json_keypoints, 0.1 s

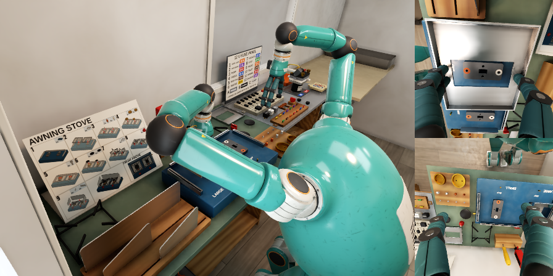R 310 -205 322, 0 0 -100, 0 100 0, 126, tips 0 -75 146, 12 74 147, -12 74 147. L 447 82 155, 0 0 -100, 99 -13 0, 117, tips 0 64 147, 12 -70 147, -12 -70 147. Base. Camera 6 748 752, 44 -71 -55, -83 -56 5
{"right": {"points": [309.6, -205.0, 442.1, 309.9, -278.0, 322.1, 310.1, -131.9, 322.1], "thumb": [0.0, -74.9, 145.6], "index": [11.5, 73.6, 146.7], "middle": [-11.5, 73.6, 146.7]}, "left": {"points": [446.4, 82.1, 275.3, 514.7, 73.5, 155.6, 379.2, 91.2, 155.0], "thumb": [0.0, 63.7, 146.8], "index": [11.5, -70.1, 146.7], "middle": [-11.5, -69.9, 146.6]}, "base": [0.0, 0.0, 0.000]}

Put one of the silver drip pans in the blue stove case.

{"right": {"points": [309.6, -204.8, 442.2, 309.9, -277.8, 322.1, 310.1, -131.7, 322.2]}, "left": {"points": [438.6, 68.6, 251.0, 511.3, 59.0, 131.1, 366.4, 78.0, 130.9], "thumb": [0.0, 80.8, 141.0], "index": [11.5, -84.9, 140.2], "middle": [-11.5, -84.8, 139.9]}, "base": [0.0, 0.1, 0.000]}
